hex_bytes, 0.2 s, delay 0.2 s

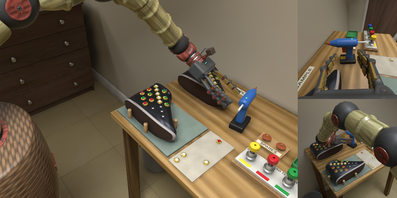R 303 581 740, 68 49 -55, -62 -1 -78, 72. Camera 694, 0 63 78, 100 0 0

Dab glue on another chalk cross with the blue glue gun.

7FE8037FD8158117FE748
